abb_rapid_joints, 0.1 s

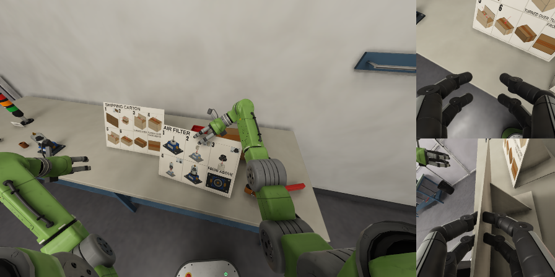R joints -1 31 56 18 108 -134 99, 607 17 236, -14 82 -56, 81 -23 -54, 0, tips 19 -11 144, 18 1 143, -18 1 144, -18 -11 145. L joints 49 -19 90 58 63 -120 103, 477 515 232, 59 13 -80, 21 -98 0, 40, tips 18 28 146, 18 -28 147, -18 -27 146, -18 28 146. Torso joints 722. Base. Head -3 44. Camera 116 -3 713, 72 -4 -70, -5 -100 0
T_ROB_R: MoveAbsJ [-0.9,30.9,56.2,18.3,108.2,-134.2,98.7], vmax, fine, tool0;
T_ROB_R: g_MoveTo 0.0;
T_ROB_R: Set_thumb [18.7,-10.9,144.3];
T_ROB_R: Set_index [18.4,1.1,142.9];
T_ROB_R: Set_middle [-18.4,1.0,143.7];
T_ROB_R: Set_ring [-18.4,-10.8,145.1];
T_ROB_L: MoveAbsJ [49.3,-18.7,89.7,58.2,62.7,-120.3,102.8], vmax, fine, tool0;
T_ROB_L: g_MoveTo 39.9;
T_ROB_L: Set_thumb [18.2,28.1,146.1];
T_ROB_L: Set_index [18.4,-27.9,146.5];
T_ROB_L: Set_middle [-18.4,-27.5,146.4];
T_ROB_L: Set_ring [-18.4,27.6,146.4];
Set_torso [722.5];
Set_base [0.0,0.0,0.0];
Set_head [-3.1,44.0];

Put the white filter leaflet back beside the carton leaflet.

T_ROB_R: MoveAbsJ [-0.9,30.8,56.0,18.4,107.9,-133.9,98.3], vmax, fine, tool0;
T_ROB_R: Set_thumb [18.7,17.0,126.5];
T_ROB_R: Set_index [18.4,-35.1,113.8];
T_ROB_R: Set_middle [-18.4,-36.8,112.7];
T_ROB_R: Set_ring [-18.4,31.1,113.8];
T_ROB_L: g_MoveTo 40.4;
T_ROB_L: Set_index [18.4,-28.4,146.7];
T_ROB_L: Set_middle [-18.4,-27.8,146.4];
T_ROB_L: Set_ring [-18.4,27.9,146.5];
